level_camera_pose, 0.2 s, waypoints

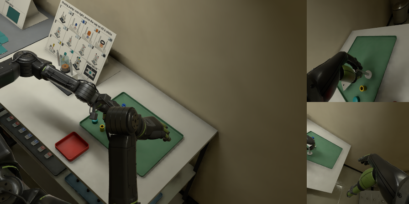R 62 790 557, 0 100 0, 76 0 65, 96, tips 15 -12 123, 21 106 124, 4 106 125, -13 107 122, -28 104 102. L -55 1108 867, -1 100 0, -97 -1 -24, 3, tips 15 -37 124, 24 -56 125, 6 -54 126, -10 -42 56, -22 -41 51. Base. Camera 2017, 8 74 67, 99 -11 0
R515698389500600500576500565096t500500500i500500500m500500500r500500500l500500500 L486777467499600500403499476003t500500500i500500500m500500500r500500500l500500500 B500500500

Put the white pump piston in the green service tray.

R515697389500600500576500565096 L486781467500600500403500477000t501489497i498506498m500505498r499499500l500499500
